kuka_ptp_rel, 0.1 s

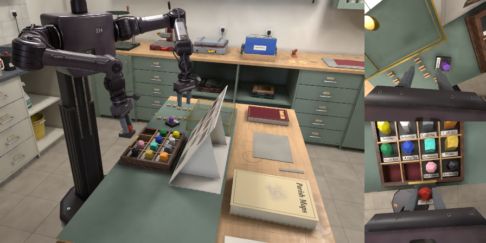R joints 93 33 -108 115 -67 -15 145, 431 -74 111, 20 9 -98, 43 -90 0, 31. L joints 110 56 -126 107 -68 5 -50, 451 290 123, 0 0 -100, -15 -99 0, 50. Torso joints 818. Base. Camera 1260 -734 673, -56 70 -45, 77 63 2

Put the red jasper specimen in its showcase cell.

R: PTP_REL {A1 -0.35, A2 -4.84, A3 1.18, A4 -3.19, A5 -1.05, A6 0.71, A7 2.00}
R: GRIP(0.0)
